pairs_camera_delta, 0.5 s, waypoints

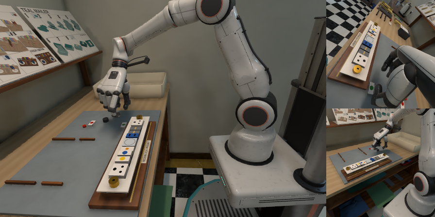R -179 21 750, 4 89 44, -26 44 -86, 28, tips 23 32 155, 24 101 156, 9 62 105, -14 57 93, -30 56 85. Base. Camera 429, -6 -89 -45

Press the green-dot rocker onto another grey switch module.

position x=-10 y=+28 z=+33 rotation rx=-0.6 ry=-12.4 rz=-7.0 grip=-1 thumb thumb_x=+0 thumb_y=+0 thumb_z=+0 index index_x=+0 index_y=+0 index_z=+0 middle middle_x=+0 middle_y=+0 middle_z=+0 little little_x=+0 little_y=+0 little_z=+0
